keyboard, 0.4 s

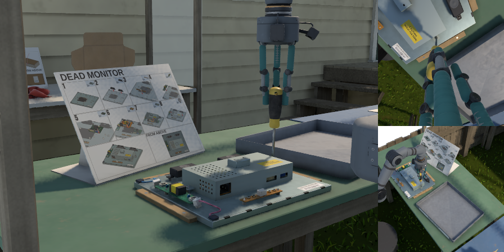R 215 162 1136, 0 100 0, -75 0 66, 37. Base. Camera 362, 0 20 98, 100 0 0

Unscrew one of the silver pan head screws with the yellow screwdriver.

> d2 r8 s3 e31 x9
